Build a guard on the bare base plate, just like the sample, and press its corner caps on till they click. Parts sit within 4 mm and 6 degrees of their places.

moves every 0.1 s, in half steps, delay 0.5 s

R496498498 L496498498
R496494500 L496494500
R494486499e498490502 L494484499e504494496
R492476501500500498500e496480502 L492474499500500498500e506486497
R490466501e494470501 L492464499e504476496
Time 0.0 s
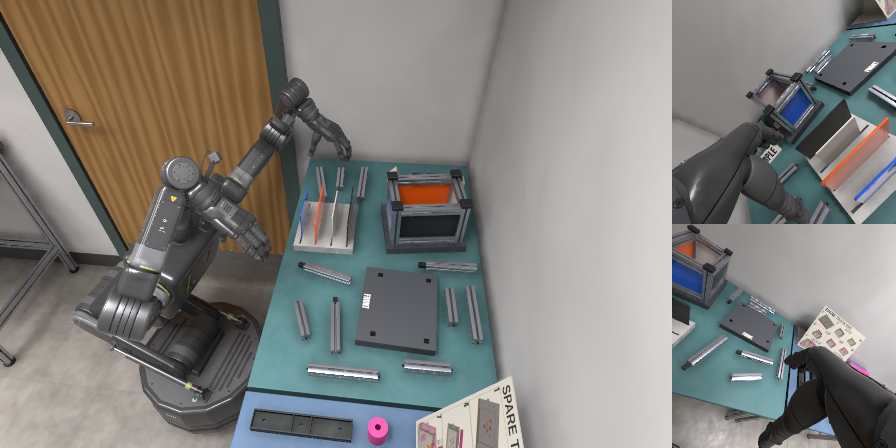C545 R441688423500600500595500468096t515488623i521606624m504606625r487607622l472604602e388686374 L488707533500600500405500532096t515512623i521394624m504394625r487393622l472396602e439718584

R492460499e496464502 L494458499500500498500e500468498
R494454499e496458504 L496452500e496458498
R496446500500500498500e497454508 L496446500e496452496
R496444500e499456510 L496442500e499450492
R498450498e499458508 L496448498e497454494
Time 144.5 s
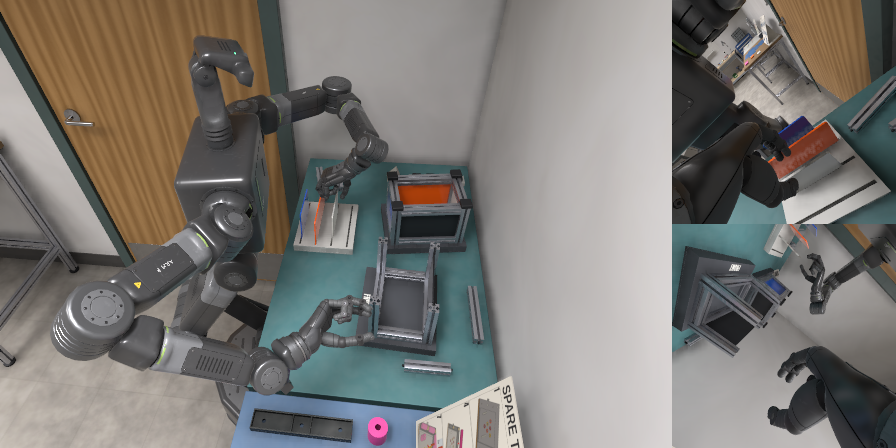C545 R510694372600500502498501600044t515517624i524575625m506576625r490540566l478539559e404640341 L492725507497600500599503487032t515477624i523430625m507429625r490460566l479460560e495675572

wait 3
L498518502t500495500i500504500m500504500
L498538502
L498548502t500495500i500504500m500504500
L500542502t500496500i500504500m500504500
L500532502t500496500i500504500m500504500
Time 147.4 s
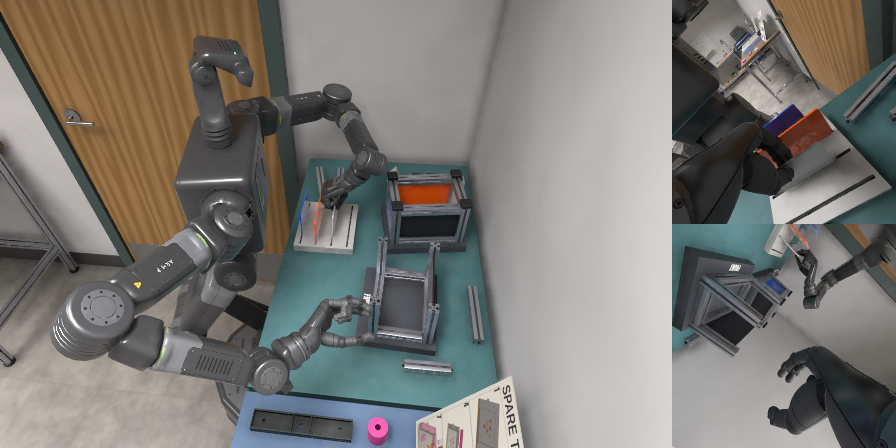C545 R510694372600500502498501600044t515517624i524575625m506576625r490540566l478539559e404640341 L492735507496600500599504487000t515461624i524447625m507446625r490460561l479460555e494681571

L562416433500448500500e525454466
L569422426500440500500r499499499l500499499e526456460
L571430424500436500500e521460462
L573436424498434498500
L573440422498434498500r500499499
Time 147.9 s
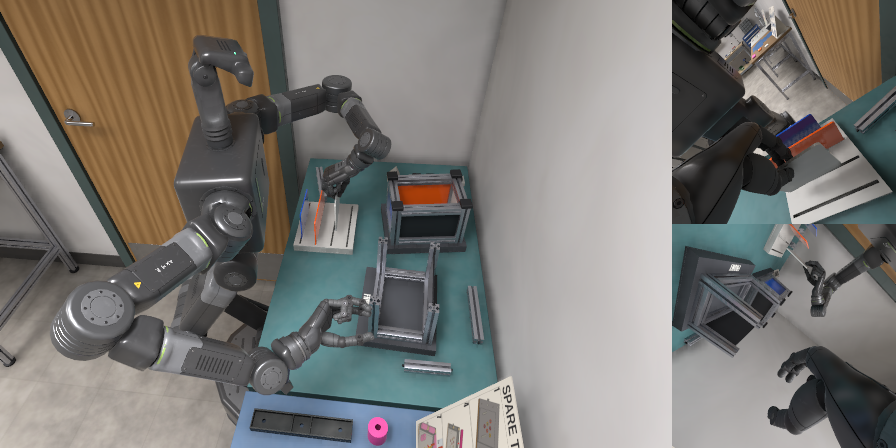C545 R509694372600500502498501600044t515517624i524575625m506576625r490540566l478539559e404640341 L496717502497600500600503502000t515461624i524447625m507446625r491459558l479459553e497670569

L575444420498434498500
L575448418500434498500e516462451
L578452416500434498500e512458451
L578460416500436498500e513462443
L578466416498440498500e514466437
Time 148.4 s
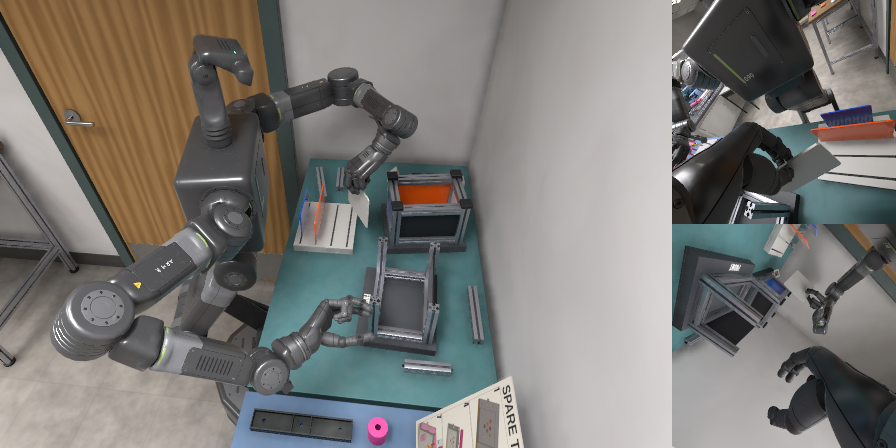C545 R510694372600500502498501600044t515517624i524575625m506576625r490540566l478539559e405640340 L514698483498600499584502553000t515461624i524447625m507446625r490458557l478458552e503660559

L569488426500448498500e511478441
L555508443498458498500e508488457
L537526465500472498500
L517536487500486498500
L504530500
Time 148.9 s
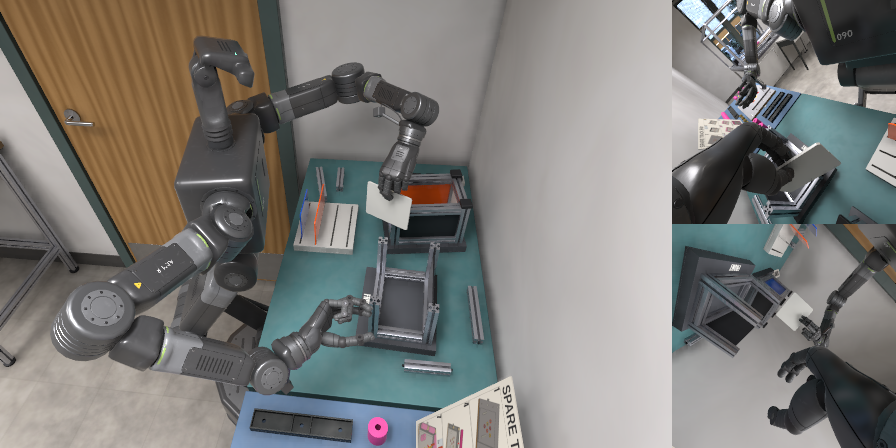C545 R510694372600500502498501600044t515517624i524575625m506576625r490540566l478539559e404640341 L535686459499600499538502593000t515461624i524447625m507446625r490458556l478458551e507651544

L500516504498498498500
hold
hold
hold
hold
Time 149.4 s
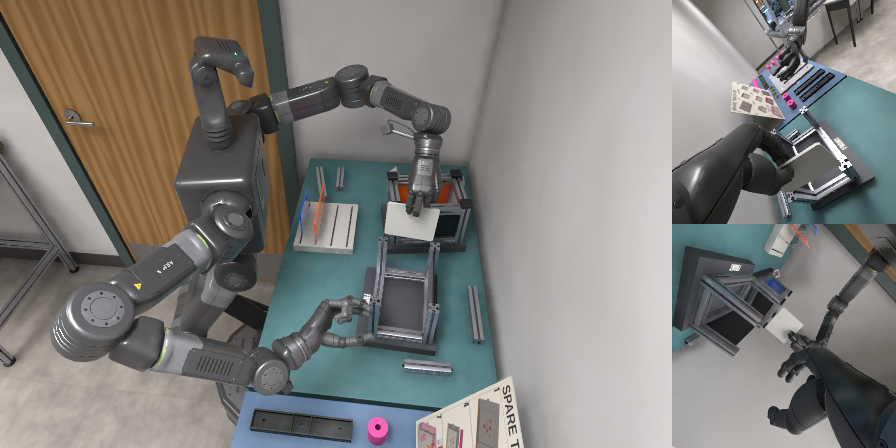C545 R510694372600500502498501600044t515517624i524575625m506576625r490540566l478539559e404640341 L543691450499600499517501599000t515461624i524447625m507446625r490458556l478458551e508651538

hold
hold
L500498504
hold
hold
L498500502498496498500m499508496l500500499
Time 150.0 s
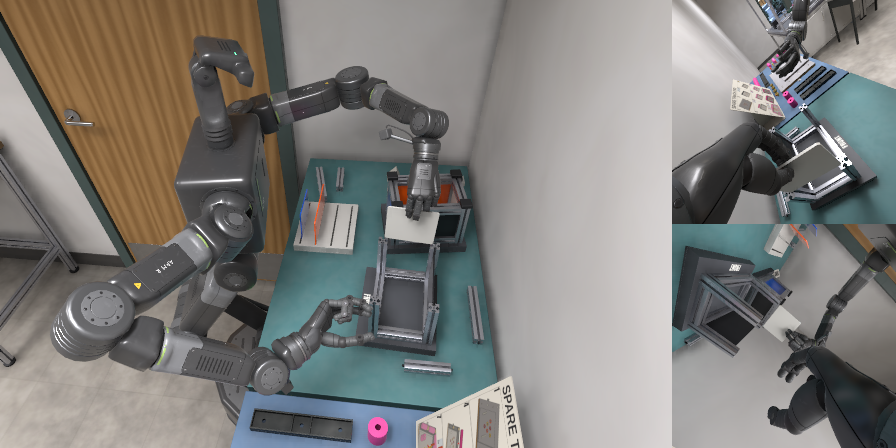C545 R510694372600500502498501600044t515517624i524575625m506576625r490540566l478539559e404640341 L543691450500600498517502599000t515461624i524447625m507446625r490458556l478458551e508651539

L498502500498494496500
L498500502498494496500
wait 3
L500500500
hold
L502502502
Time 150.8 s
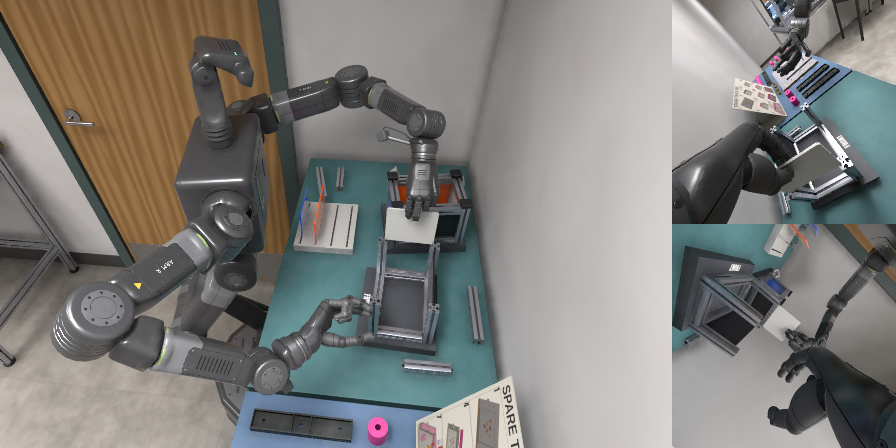C545 R510694372600500502498501600044t515517624i524575625m506576625r490540566l478539559e404640341 L543692450502600497513502599000t515461624i524447625m507446625r490458556l478458551e508651541

L502504502
L500506502
L500508502
L500508504
L500508504
L500504502
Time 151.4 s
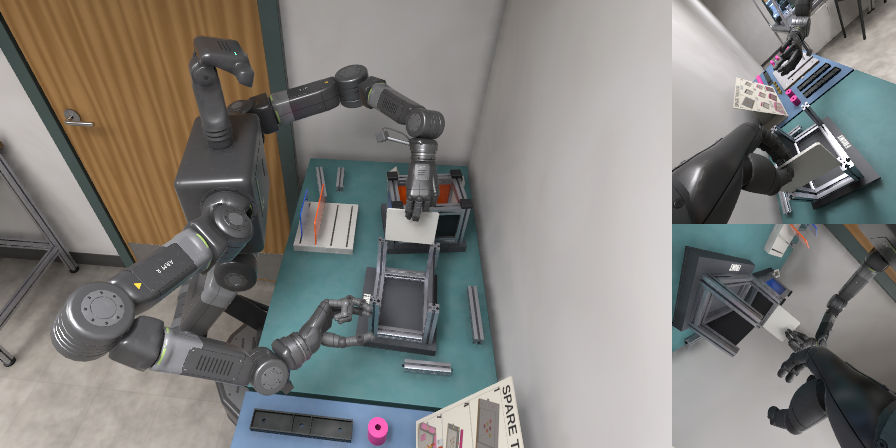C545 R510694372600500502498501600044t515517624i524575625m506576625r490540566l478539559e404640341 L543692450502600497513502599000t515461624i524447625m507446625r490458556l478458551e508651540

hold
hold
hold
L500514502
L498534502
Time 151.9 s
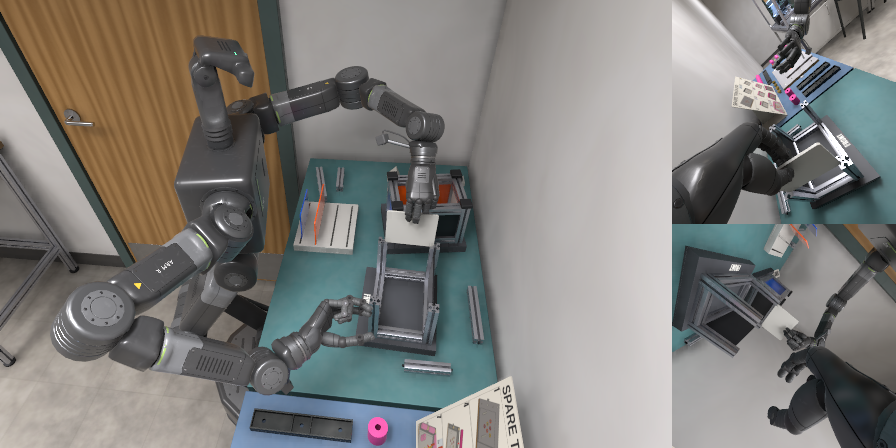C545 R510694372600500502498501600044t515517624i524575625m506576625r490540566l478539559e404640341 L543695450502600497513502599000t515461624i524447625m507446625r490458556l478458551e508653541

L500554502e504526500
L500564502e504528500
L500576502e502536502
L500580502e504540498
L500574504e504540496
L500562502e502536496
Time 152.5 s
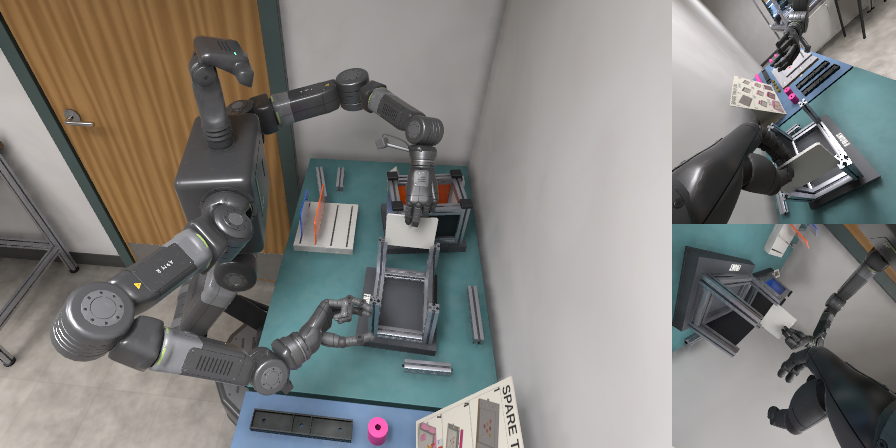C545 R510694372600500502498501600044t515517624i524575625m506576625r490540566l478539559e404640341 L543701450502600497513502599000t515461624i524447625m507446625r490458556l478458551e508656541

L500546502e503524494
L500532502
L500520502
L500514502
L500510502
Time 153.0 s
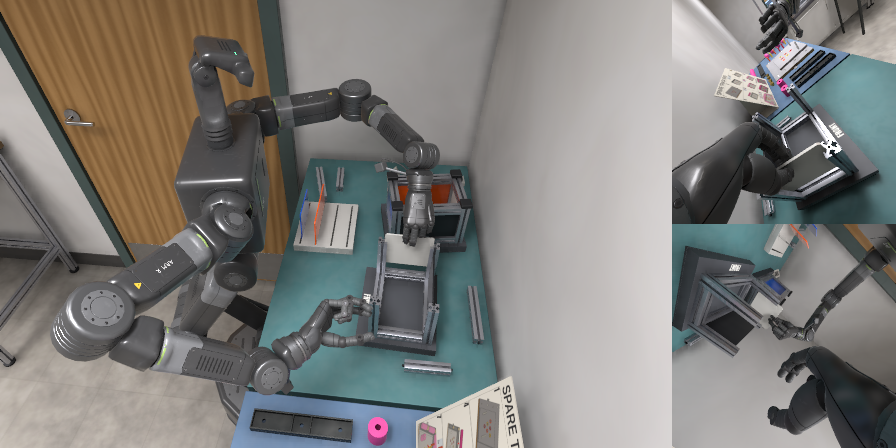C545 R510694372600500502498501600044t515517624i524575625m506576625r490540566l478539559e404640341 L543718450502600497513502599000t515461624i524447625m507446625r490457556l478458551e509665541

L500508502i498508498m499509495r500499500
L500504502
hold
hold
L500500502500502502500t501491497i499504498m499504498
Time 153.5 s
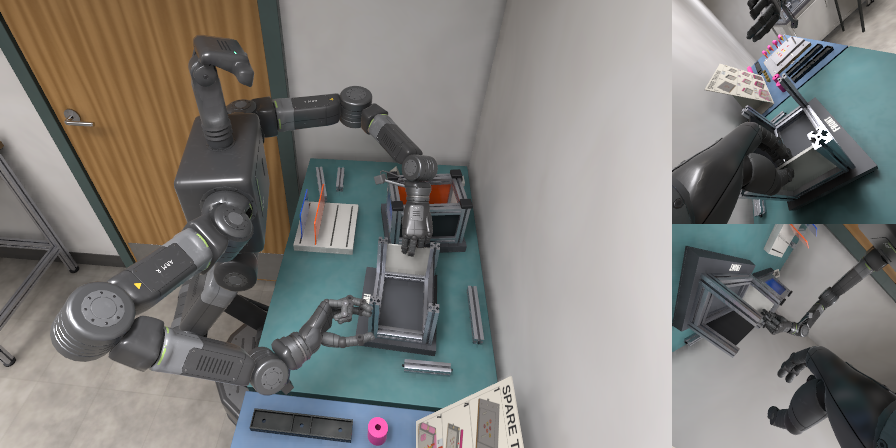C545 R510694372600500502498501600044t515517624i524575625m506576625r490540566l478539559e404640341 L543726450502600497513502599000t515461624i524447625m507446625r490458556l478458551e509669541

L500498502t500499500i500499500m500500501
L500496502500500500500t500501500m500499500
L500490504t500501500i500498500m500498500
L500468504t500502500i500498500m500498499
L495444508500504500500t500502500i500497500m500497500
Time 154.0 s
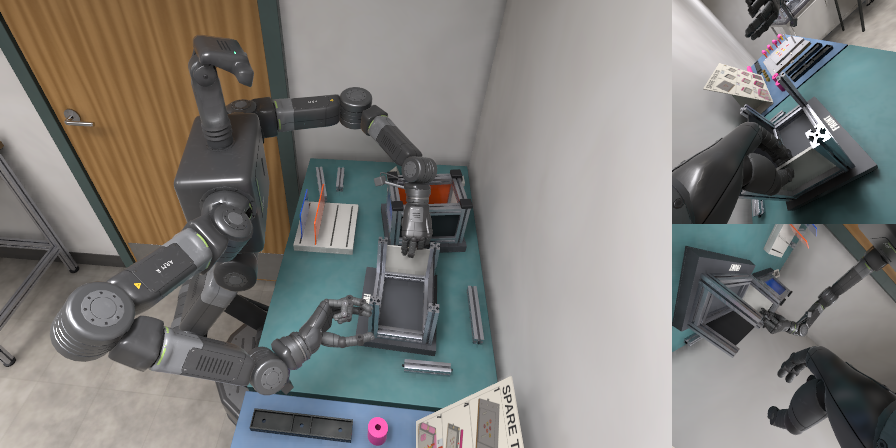C545 R510694372600500502498501600044t515517624i524575625m506576625r490540566l478539559e404640341 L543726450502600497514503599000t515461624i524447626m506446625r490457556l478458551e509669541

L473430528500520500500t500508500i500490500m500492500r500502503l500501503
L445432553500538502500t500513500i499486500m500487501r500501503e488474543
L423446576500552502500m500489500r500502506l501502506e483484557
L410464588500562502500m500493500l501501503e478496562
L406480592500566502500e477504560
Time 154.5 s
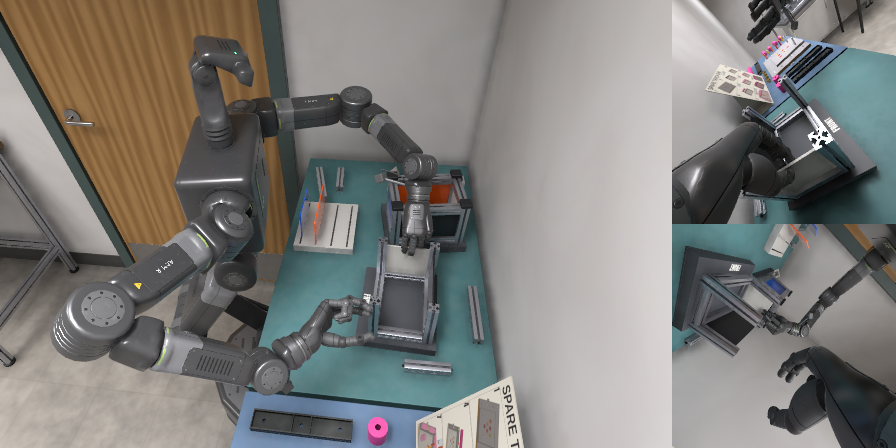C545 R510694372600500502498501600044t515517624i524575625m506576625r490540566l478539559e404640341 L542719451502600497516502599006t515464625i524443626m507443625r490457556l478458551e509666541

L406490590502568502500r500500502l500500502e477504552
L406498588502570502500r500500502e478504546
L406502590502570502500r500500502
L406508590502570504500r500500502l500500502
L406512592502570504500
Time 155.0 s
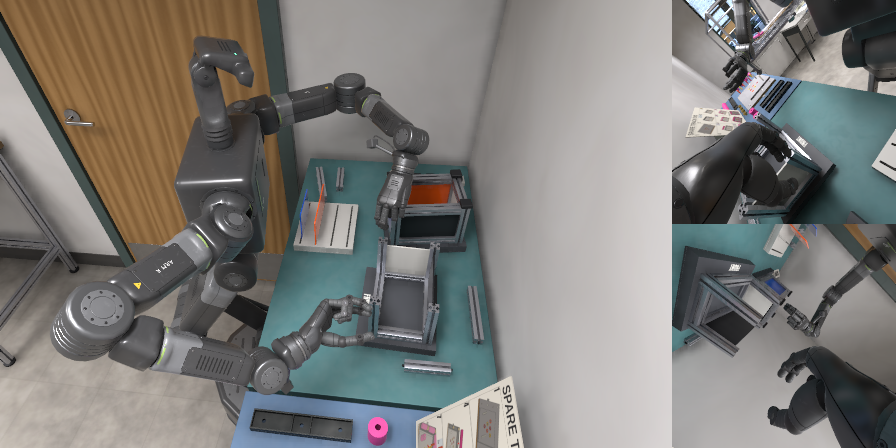C545 R510694372600500502498501600044t515517624i524575625m506576625r490540566l478539559e404640341 L521709470501600497561502579031t515477625i523430626m507430625r490459562l479460556e504663556

L406518592502568502500r500501501e475512538
L408526588502564502500l501500501e473510538
L414540583504558502500e473516536
L428550570502550502500e475524530
L452558546502534502500
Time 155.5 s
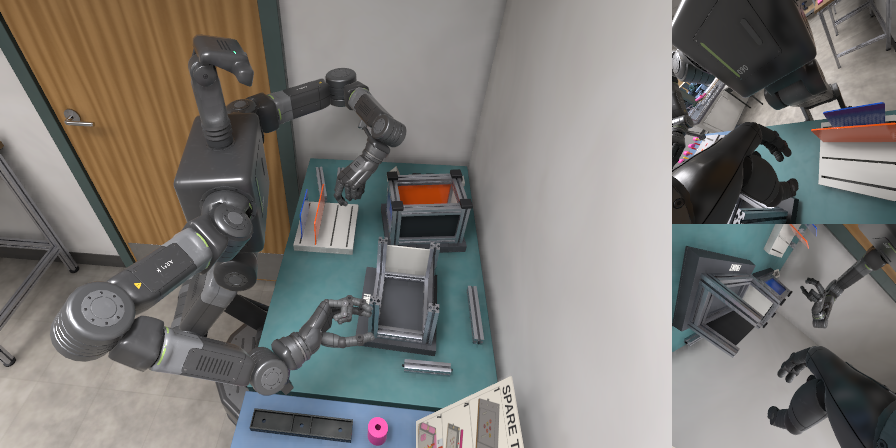C545 R510694372600500502498501600044t515517624i524575625m506576625r490540566l478539559e405640341 L497710492498600498595502531032t515477625i523430626m507430625r490459565l478461559e498666568

L478556522502518502500
L495538508
hold
hold
hold
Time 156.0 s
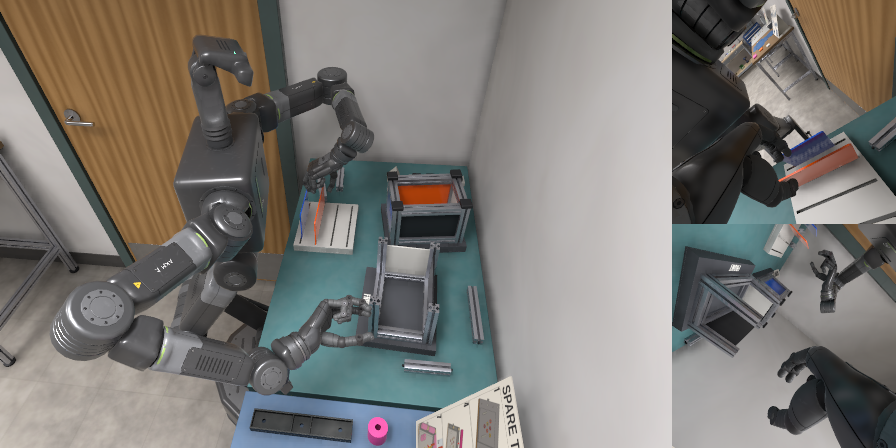C545 R509694372600500502498501600044t515517624i524575625m506576625r490540566l478539559e405640341 L480720508498600500600502491032t515477625i523430626m507430625r490460566l479461560e491671577

L502520502t500496500i500505500m500503500
L502538502498500500500t500494500i500507500m500505500
L502548502i500507499m500505500
L502544504t500495500i500507499m500505500
L502532502t500495500i500506500m500505500
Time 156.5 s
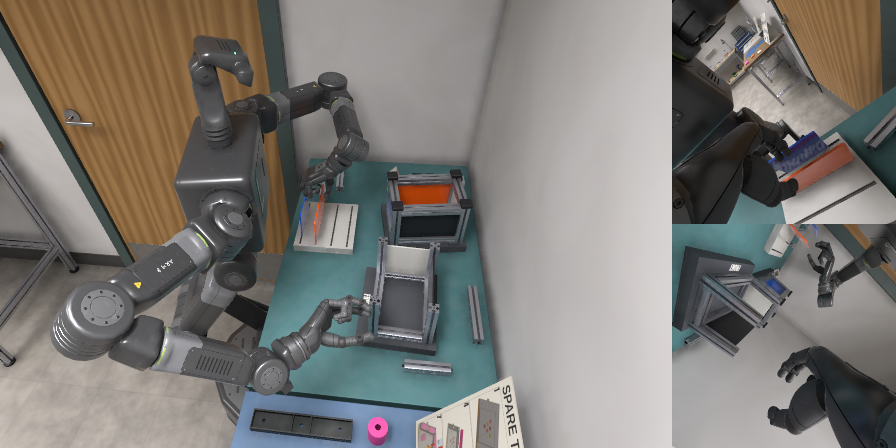C545 R510694372600500502498501600044t515517624i524575625m506576625r490540566l478539559e404640341 L479725509497600501599503488032t515477625i523430626m507430625r490460566l479461560e491673576

L500520502m500505500
L502510502t500495500i500505500m500505500
Lt500495500i500506500m500505500
L502500502t500495500i500506500m500505500
Lt500495500i500505500m500505500
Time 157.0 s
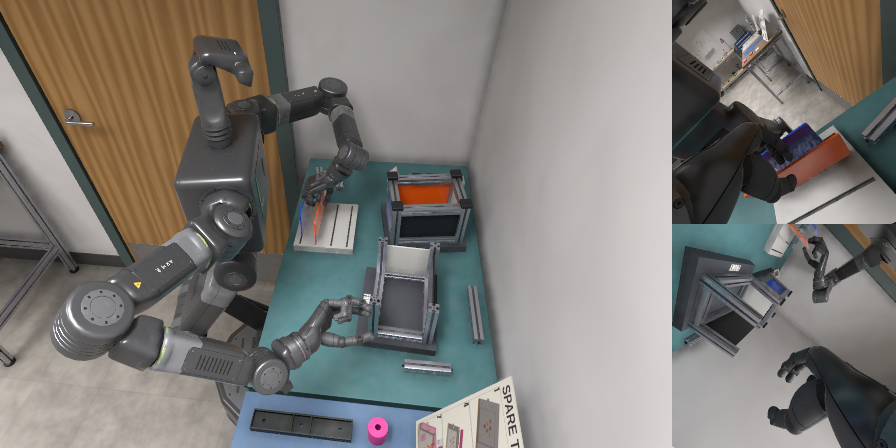C545 R510694372600500502498501600044t515517624i524575625m506576625r490540566l478539559e404640341 L480735509497600500599503488014t515469625i524441626m507438625r490460566l479461560e491679576

Li500503499m500505500
Lt500498499i500503499m500501500
Lt501491497i499506498m499502498r500500499l500500499
Lt502485495i498509497m499505497r500500497l500500497
Lt502482493i497511496m499507496
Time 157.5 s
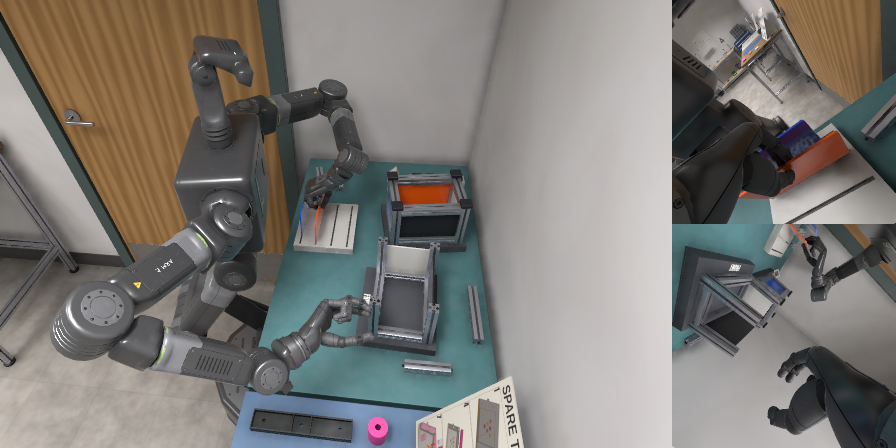C545 R510694372600500502498501600044t515517624i524575625m506576625r490540566l478539559e404640341 L479736509497600500599503488002t515463625i524447626m507445626r490460566l479461560e490680576

Lm500506497r500500497l501500497
Lt502482493i496511495m500506497r500500497l501499498
Ll501499498
L502494502r500500497l500500498
L502472502e504480498
L502446500500498500500r500499497l500500498e506464499
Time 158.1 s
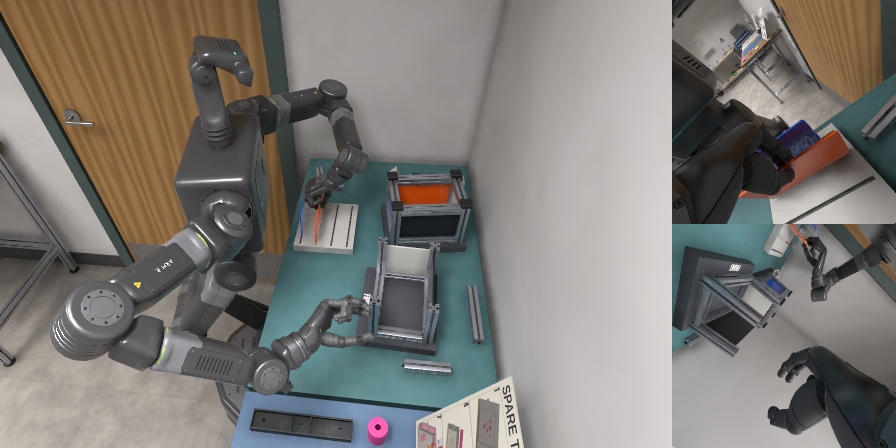C545 R510694372600500502498501600044t515517624i524575625m506576625r490540566l478539559e404640341 L479736509497600500599503488000t515461624i525448626m506447625r490460562l479461556e490680576

L507424491500484500500
L514414477500466500500
L524420458500448500500i497511496r499499498l500499498
L531432445500438500500
L535444439500432502500e504470496
L535450439500430500500r500498499l500499499e502466498
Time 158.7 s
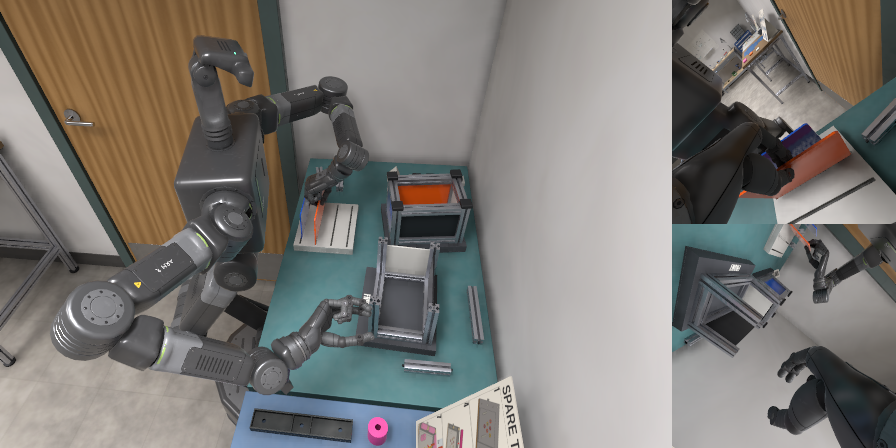C545 R510694372600500502498501600044t515517624i524575625m506576625r490540566l478539559e404640341 L480727508498600500600502492000t515461624i524448626m506447625r491460558l479460553e491674577

L535456441498432500500e500470500
L533460441498432500500e500472500
L531462443498430500500
L531466443500430500500
L531468443500430500500
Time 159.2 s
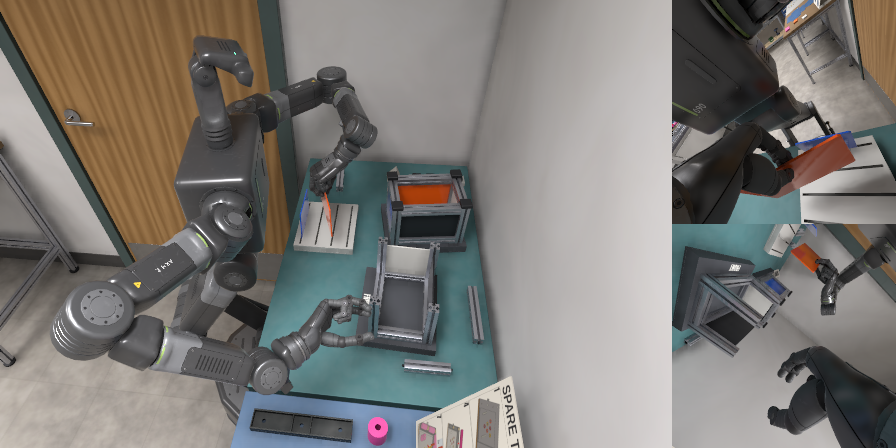C545 R510694372600500502498501600044t515517624i524575625m506576625r490540566l478539559e405640341 L486711496497600500592503538000t514461624i523448626m506447625r490459556l478459551e492665576

L533470443498432498500e503456486
L533470443498430498500e501444484
L531470445498430498500e502436476
L531470445500430500500e503426466
L531472443500432498500
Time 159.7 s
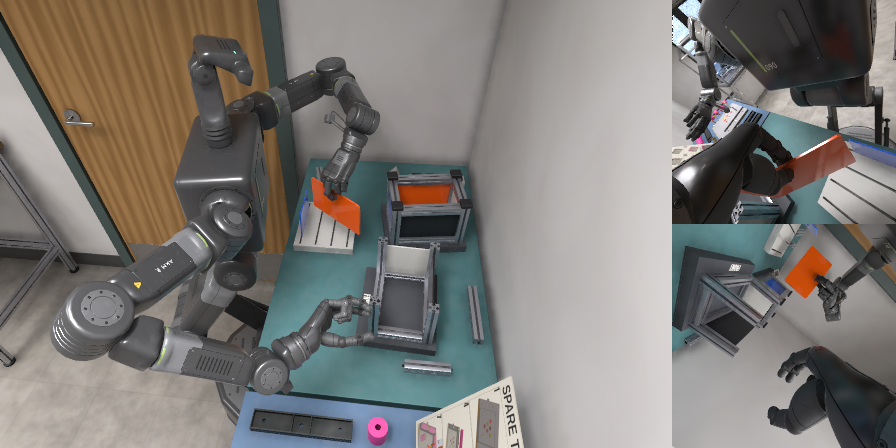C545 R510694372600500502498501600044t515517624i524575625m506576625r490540566l478539559e405640341 L494701480498600499554502584000t514461624i523448626m506447625r490457556l478458551e493658574

L531476441500430498500
L531476441498430498500
L533476441498430498500
L535476439500430498500
L535478439500432498500e495430393
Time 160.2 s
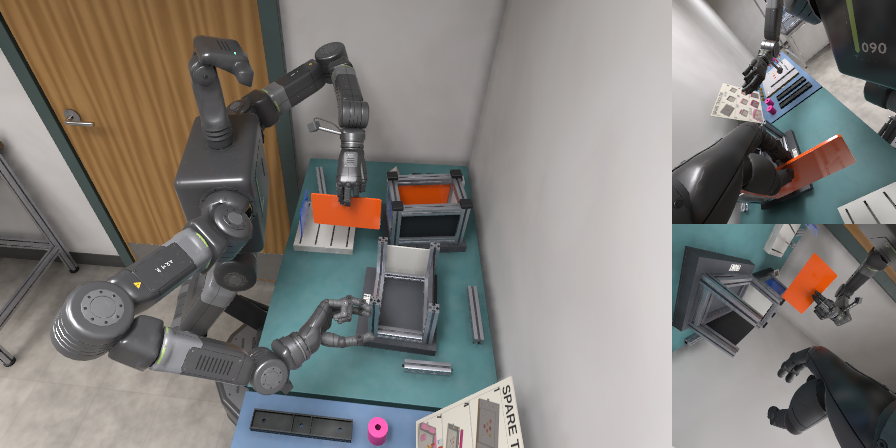C545 R510694372600500502498501600044t515517624i524575625m506576625r490540566l478539559e404640341 L503693464499600498490501599000t514461624i523448626m506447625r490457556l478458551e494641566

L538480435500432498500e492438383
L540482431500430498500e489450373
L540488431500430498500e491470371
L538500433500434498500e509506376
L533514441500440500500e526542392
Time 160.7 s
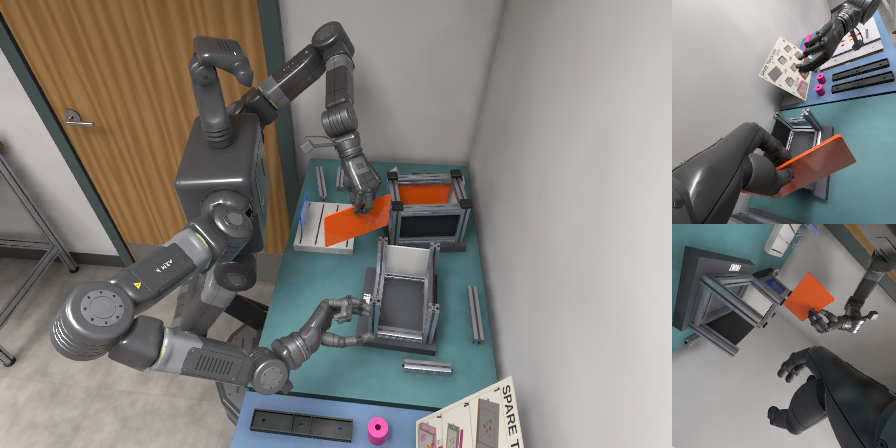C545 R510694372600500502498501600044t515517624i524575625m506576625r490540566l478539559e404640341 L510688449500600498439502580000t514461624i523448626m507447625r490457556l478458551e494622545

L521530464500458500500e533558427
L511536487500478500500e528552460
L504524500e517532485
hold
L500500502500500498500
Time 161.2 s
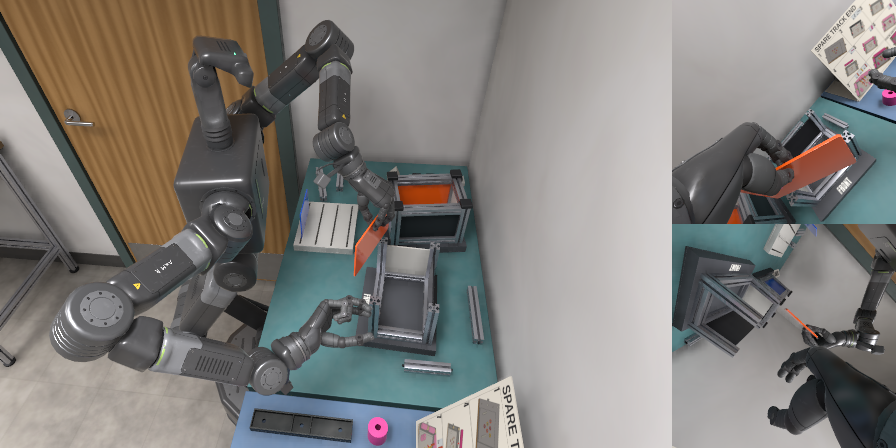C545 R509694372600500502498501600044t515517624i524575625m506576625r490540566l478539559e404640341 L520686430502600500404502527000t514461624i523448626m507447625r490457556l478458551e495619515

hold
hold
L502498502498496498500
L502500502498490496500e503510488
L502500502500486496500
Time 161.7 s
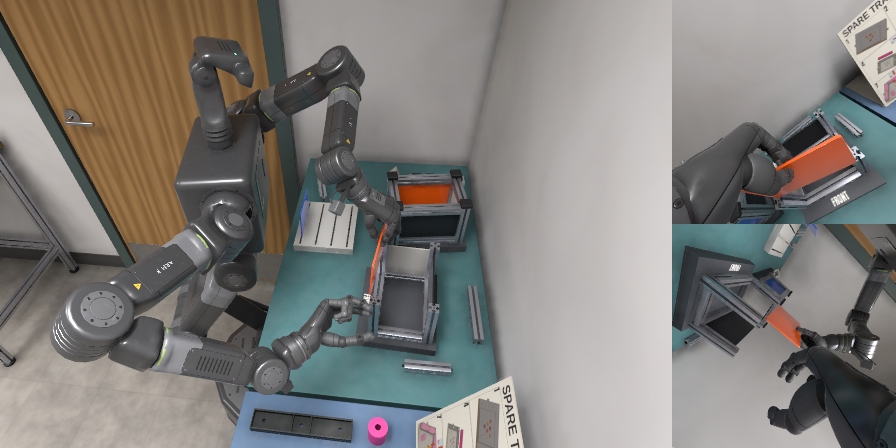C545 R510694372600500502498501600044t515517624i524575625m506576625r490540566l478539559e404640341 L521691428502600500402502517000t514461624i523448626m507447625r490457556l478458551e499626511

L500500502500486496500e506516482
L500500502
hold
hold
hold
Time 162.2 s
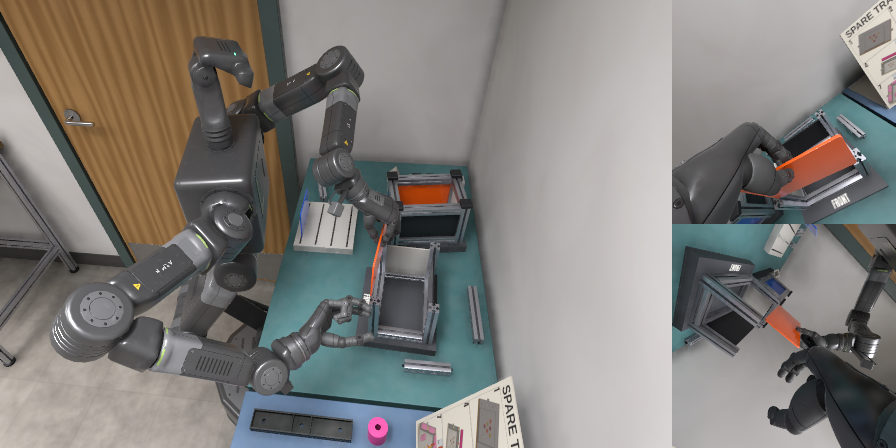C545 R510694372600500502498501600044t515517624i524575625m506576625r490540566l478539559e404640341 L521692428504600500401504513000t514461624i523448626m507447625r490457556l478458551e499627509

L502498504498500500500e504508498
Le508514501
L502500502e510520501
L502504502e510522499
L502506502e510522497
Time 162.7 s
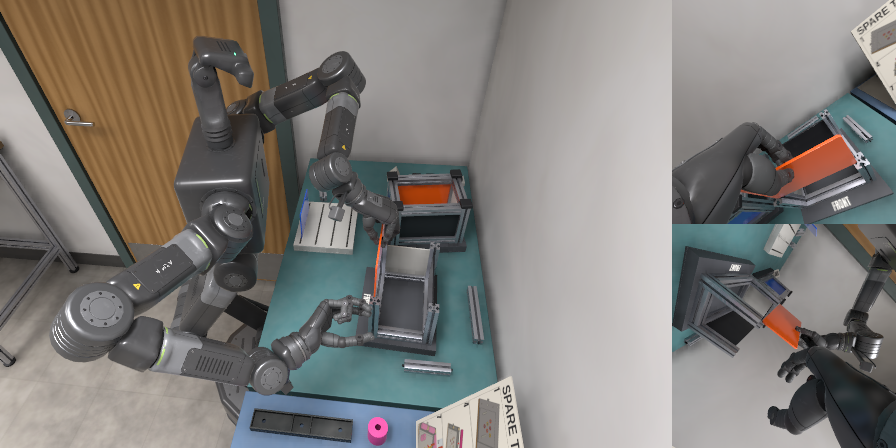C545 R510694372600500502498501600044t515517624i524575625m506576625r490540566l478539559e404640341 L521692428506600500401506508000t514461624i523448626m507447625r490457556l478458551e500628508

L502506502e510522497
L502508502e510524497
L502510504e508522497
L500506504e504512496
Le502506496
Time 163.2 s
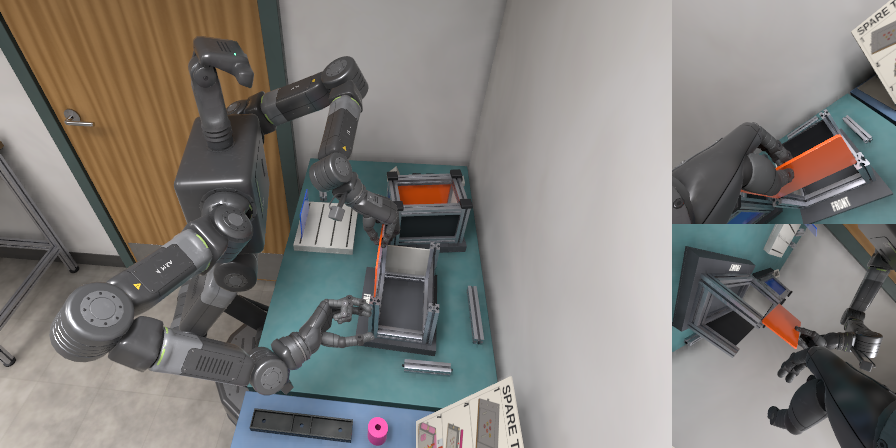C545 R510694372600500502498501600044t515517624i524575625m506576625r490540566l478539559e404640341 L521693428506600499401506508000t514461624i523448626m507447625r490457556l478458551e502633509

hold
hold
hold
L502514502e507522495
L502532502e515546493
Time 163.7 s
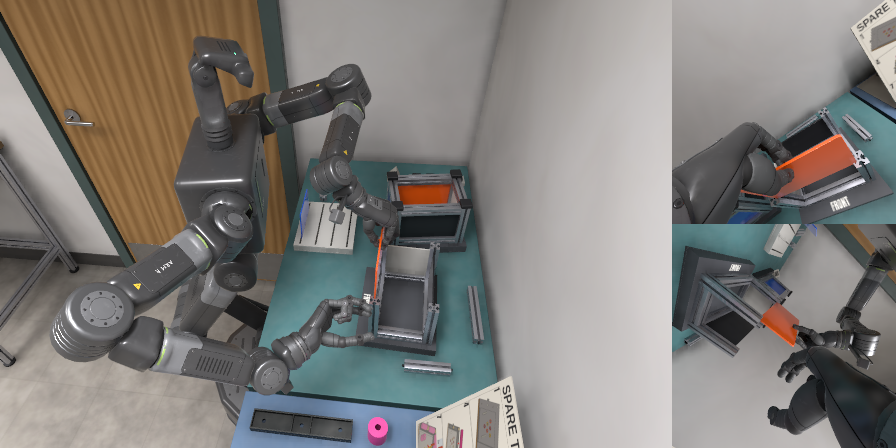C545 R510694372600500502498501600044t515517624i524575625m506576625r490540566l478539559e404640341 L521695428506600499401506508000t514461624i523448626m507447625r490457556l478458551e504637509

L500554502e517558491
L502566502e519572494
L502576502e518588496
Re498500500 L500580502e515602493
L500574502500500498500e508602495
L500562502e502594496
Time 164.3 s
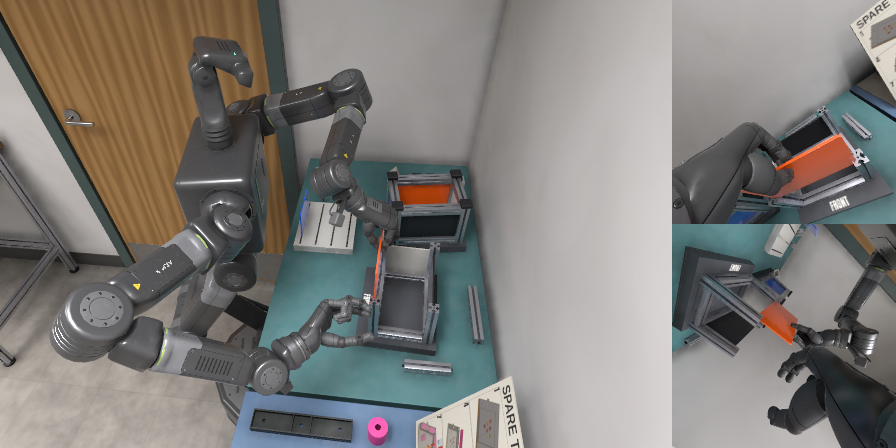C545 R510694372600500502498501600044t515517624i524575625m506576625r490540566l478539559e404640341 L521699428506600499401506508000t514461624i523448626m507447625r490457556l478458551e507644509

L500546502
L502534502
L502520502
L500516502t504482493m499506497e498528500
L500512502e498530502
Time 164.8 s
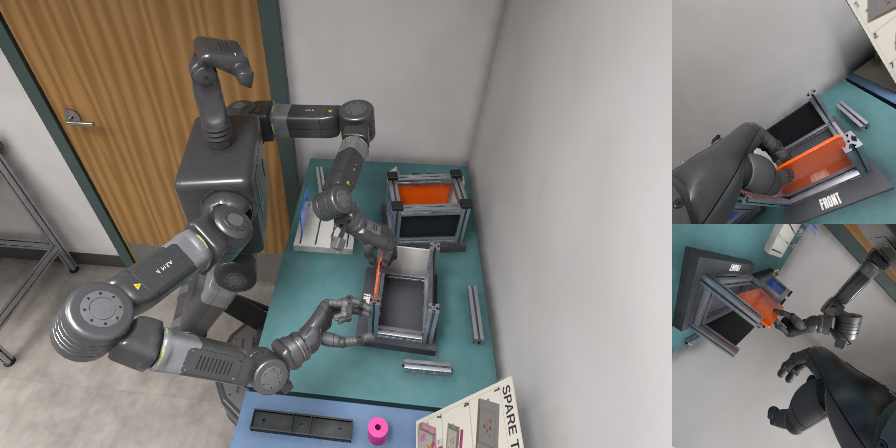C545 R510694372600500502498501600044t515517624i524575625m506576625r490540566l478539559e404640341 L521719428506600499401506508000t514461624i523448626m507447625r490457556l478458551e510668508

L500508502e496526496
L502502502
hold
hold
Lt502491497i499506498m500503499
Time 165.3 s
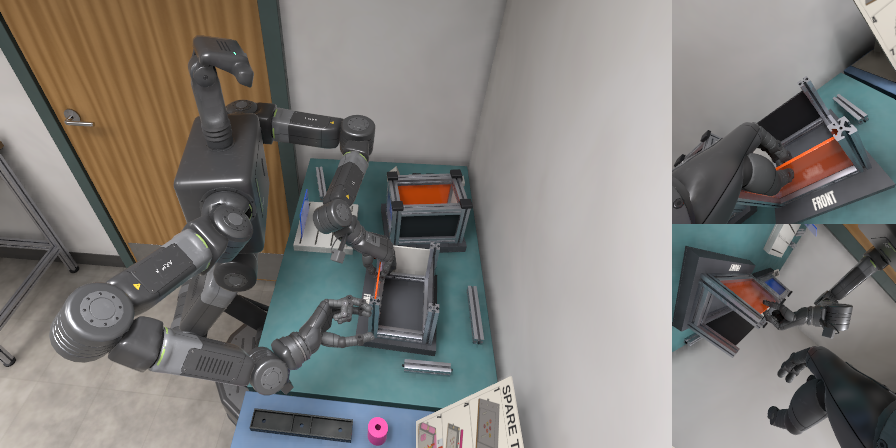C545 R510694372600500502498501600044t515517624i524575625m506576625r490540566l478539559e404640341 L521726428506600499401506508000t514461624i523448626m506446625r490457556l478458551e509676509

L502496502t501500500i500501500m500501500
L502494502t500501500i500499500m500499500
L500490502t500501500i500498500m500498500
L500466504t500501500i500495501m500497500
L501438508t500502499i500495500m500497500
L503416538t500508499i500486499m500492500r500501504l500501503e509432531
L506410573t501508500i500485499m500492500r500501503e510400567
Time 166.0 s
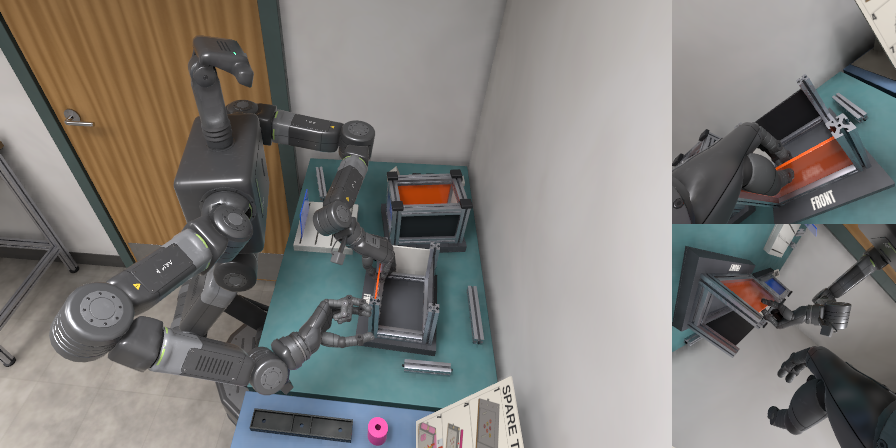C545 R510694372600500502498501600044t515517624i524575625m506576625r490540566l478539559e404640341 L522726428507600499401507508001t515463625i524448626m506446625r490457556l478458551e509677509

L505416603t501505500i500492498r500502507l501502506e503404599
L505426621i501496499m500497500r500501504l500501503e496434614
L505442629l500500503e487462623
L509444631r500500502l500500502
L508458619
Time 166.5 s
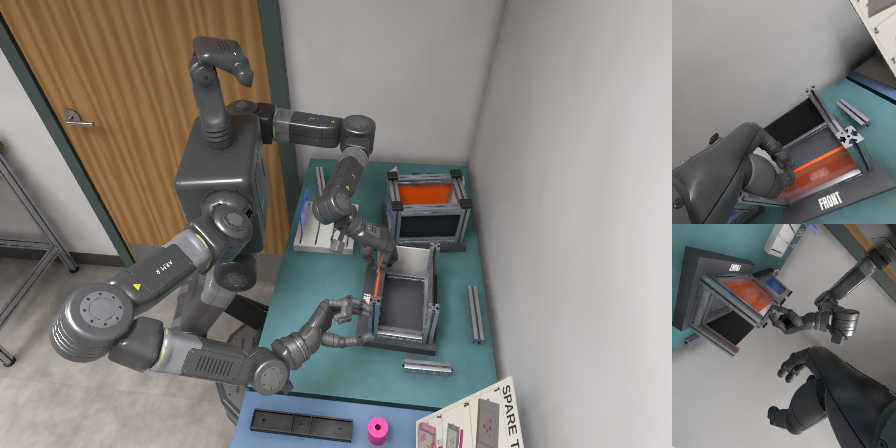C545 R510694372600500502498501600044t515517624i524575625m506576625r490540566l478539559e404640341 L522711434507600499401507508017t514470624i523439626m506438625r490458558l478459553e511665515

L506468597r500500502
L503482556r500500502l501500501
L502492522
hold
L502500500l500501501
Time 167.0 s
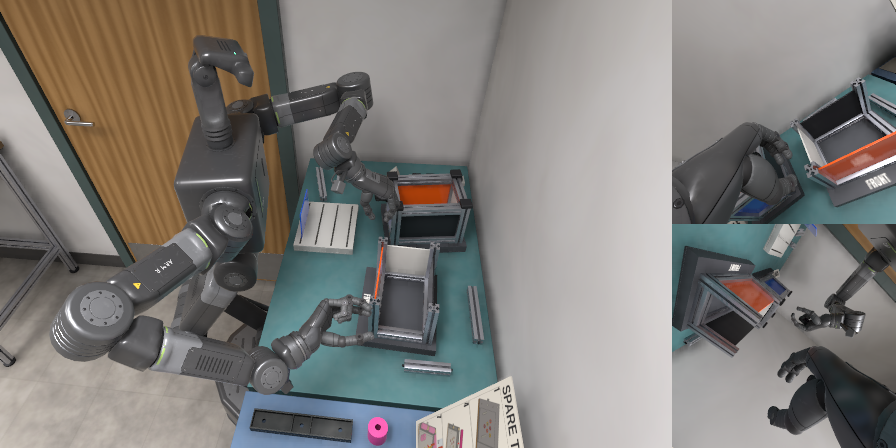C545 R510694372600500502498501600044t515517624i524575625m506576625r490540566l478539559e404640341 L523696463507600499401507508022t515471624i524435625m506435625r490459563l478460557e507654547

Lr500501501
hold
hold
L501500506
hold
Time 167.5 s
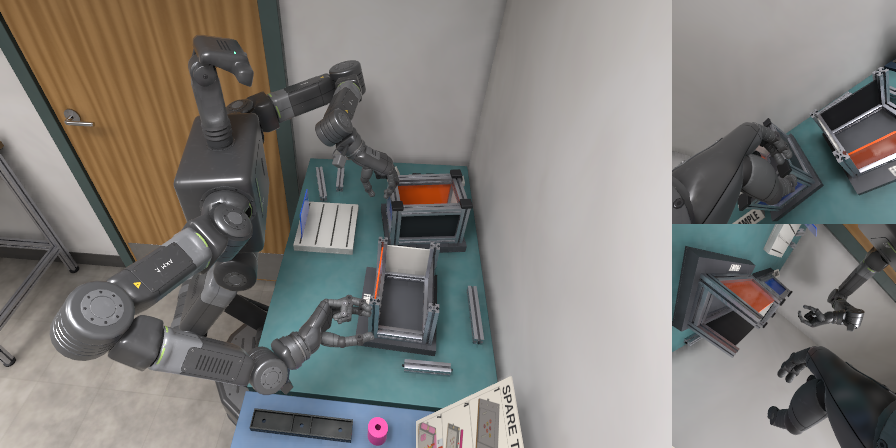C545 R510694372600500502498501600044t515517624i524575625m506576625r490540566l478539559e404640341 L523693472507600499401507508022t515472624i524435625m506435625r490459565l479460559e504654554

hold
hold
L502500502 B498500496
B493500485
B486500468
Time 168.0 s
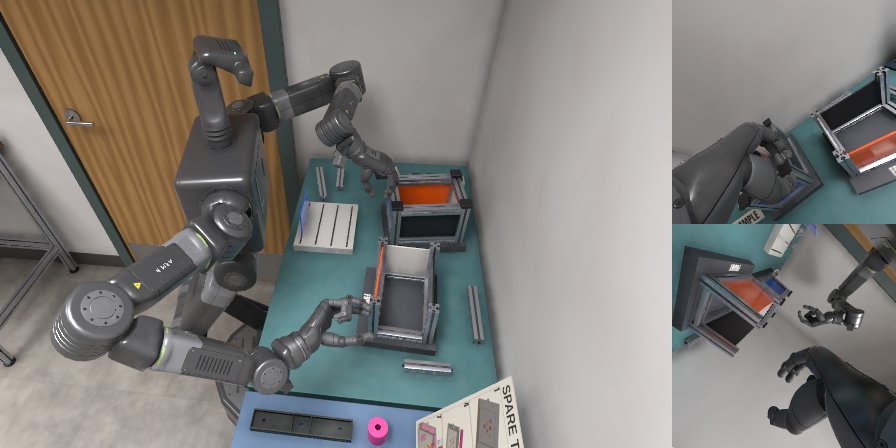C545 R510694372600500502498501600044t515517624i524575625m506576625r490540566l478539559e404640341 L523693473507600499401507508022t515472624i524435625m506435625r490460566l479461560e504654554

B479501451
B473501439
B470501431
B469501429
B470502432
B473502439
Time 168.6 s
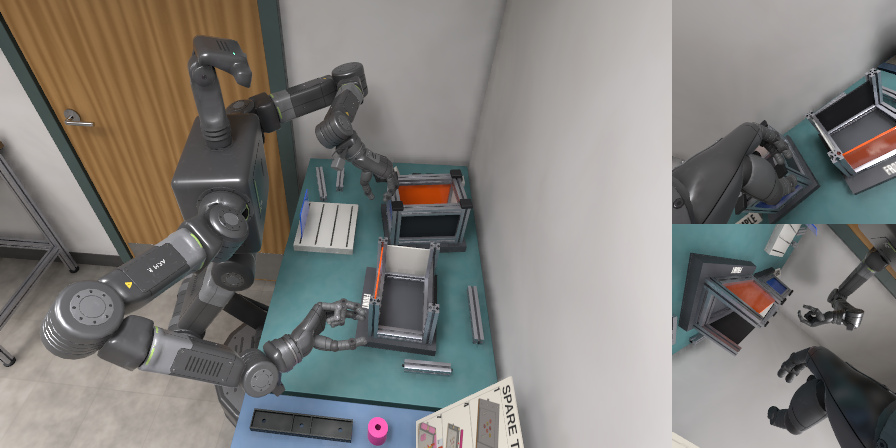C545 R498694365600501494506501600044t515517624i524575625m506576625r490540566l478539559e389640343 L520694465506600499402506516022t515472624i524435625m506435625r490460566l479461560e506654548

B479501450
B486500467
B493500485
hold
hold
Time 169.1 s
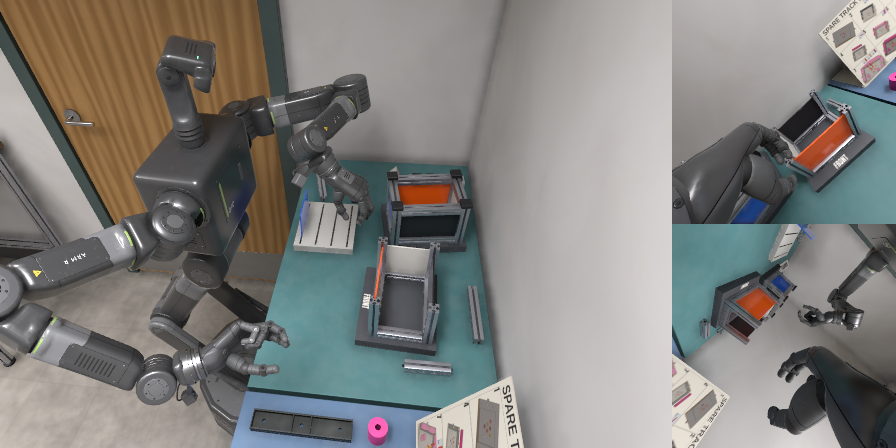C545 R454694353595500470530501595044t515517624i524575625m506576625r490540566l478539559e345640357 L499693444506600497408507539022t515472624i524435625m506435625r490460566l479461560e508654528

hold
hold
hold
hold
hold
